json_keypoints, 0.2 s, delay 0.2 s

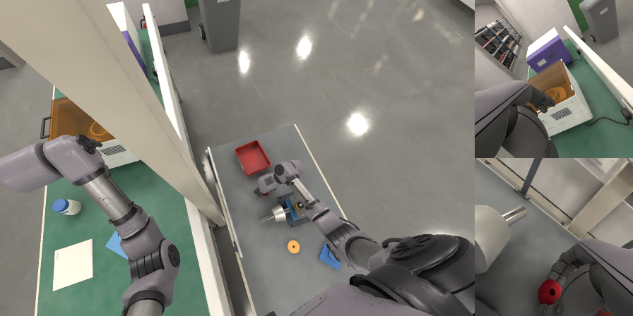R 340 -262 17, 0 0 -100, 19 98 0, 34, tips 15 22 124, 23 71 125, 5 71 125, -12 43 56, -28 40 51. L 607 214 428, 0 0 -100, -100 0 0, 96, tips 15 12 123, 26 -105 124, 5 -106 125, -16 -106 122, -40 -102 103. Base. Head -30 66. Camera 211 -30 945, 35 -20 -91, -50 -87 0
{"right": {"points": [340.2, -261.9, 137.1, 335.0, -288.3, 17.1, 345.1, -235.4, 17.1], "thumb": [15.3, 22.1, 124.4], "index": [22.6, 71.1, 125.4], "middle": [5.0, 70.7, 124.8], "ring": [-11.7, 42.6, 56.1], "little": [-27.8, 40.2, 50.8]}, "left": {"points": [607.4, 214.4, 548.3, 549.4, 214.3, 428.3, 665.4, 214.3, 428.3], "thumb": [15.0, 12.0, 123.1], "index": [25.9, -105.4, 124.4], "middle": [5.0, -106.2, 125.3], "ring": [-16.1, -106.3, 121.7], "little": [-39.7, -102.0, 103.2]}, "base": [0.0, 0.0, 0.000], "head": [-0.524, 1.152]}

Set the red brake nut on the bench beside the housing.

{"right": {"points": [339.9, -261.9, 141.4, 333.5, -294.3, 21.4, 346.0, -229.4, 21.4], "thumb": [15.3, 15.9, 124.4], "index": [22.7, 77.1, 125.5], "middle": [5.0, 77.1, 124.8], "ring": [-11.7, 41.6, 61.1], "little": [-27.8, 39.2, 54.7]}, "left": {"points": [607.4, 214.4, 548.4, 549.4, 214.3, 428.4, 665.4, 214.3, 428.5]}, "base": [0.1, 0.1, 0.000], "head": [-0.523, 1.151]}
